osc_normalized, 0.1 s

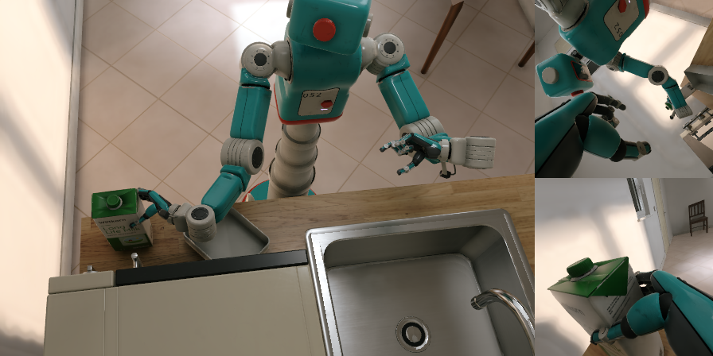R 339 -461 1059, 11 -96 -26, -99 -11 0, 60, tips 10 -8 81, 14 62 83, 3 61 82, -8 60 80, -19 67 68. L 356 76 1202, 36 -91 -22, 93 37 0, 32, tips 10 -2 82, 10 -60 83, 4 -28 49, -7 -26 44, -14 -25 40. Camera 817 -290 2053, -46 12 -88, 14 99 6

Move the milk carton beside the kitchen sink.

[0.000, 0.000, 0.000, 0.000, 0.000, 0.000, -0.76, 0.000, 0.000, 0.000, 0.000, -0.010, -0.001, 0.000, -0.009, 0.000, 0.000, 0.000, 0.000, 0.000, 0.000, 0.000, 0.000, 0.000, 0.000, 0.000, 0.000, 0.000, -0.01, 0.000, 0.000, 0.000, 0.000, 0.000, 0.000, 0.000, 0.000, 0.000, 0.000, 0.000, 0.000, 0.000, 0.000, 0.000]
